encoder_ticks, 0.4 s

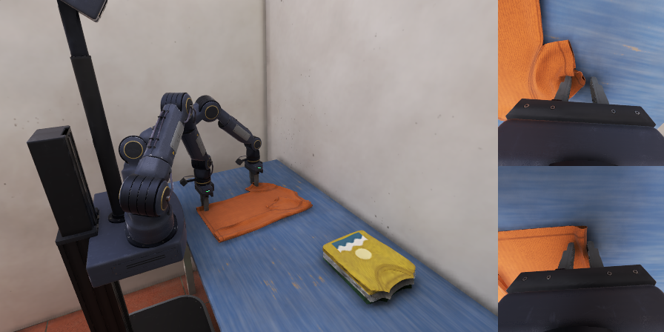R joints -60 73 -12 95 4 31 46, 303 152 14, -4 -1 -100, -10 100 0, 24. L joints -7 69 -32 65 13 48 -8, 601 260 15, 0 -1 -100, -10 99 -1, 35. Torso joints 573. Base. Camera 60 -980 731, 35 84 -42, 92 -40 -4
1362,2883,1907,3124,2092,2397,2570,24,1970,2837,1688,2787,2200,2592,1956,35,573,0,0,2048

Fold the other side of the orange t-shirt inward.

1367,2879,1907,3133,2091,2390,2566,17,1965,2842,1687,2787,2200,2589,1962,20,572,0,0,2048
